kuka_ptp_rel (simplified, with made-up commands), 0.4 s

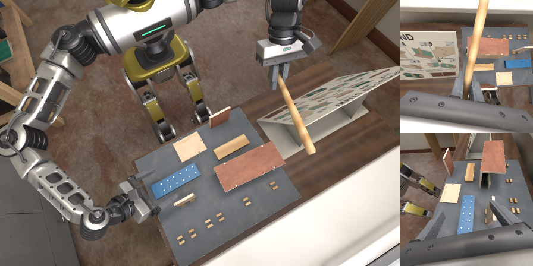R joints 82 51 -88 75 -45 78 -92, 486 -190 162, -17 74 -66, 96 28 7, 102. L joints 109 63 -81 120 -86 90 44, 424 225 315, 41 -10 -91, -25 -97 -1, 12. Torso joints 383. Base. Camera 621 -86 806, -33 11 -94, 47 88 -6

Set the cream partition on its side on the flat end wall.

R: PTP_REL {A1 -9.79, A2 -6.47, A3 4.76, A4 -21.77, A5 11.63, A6 1.39, A7 -7.42}
R: GRIP(50.4)
L: GRIP(0.0)
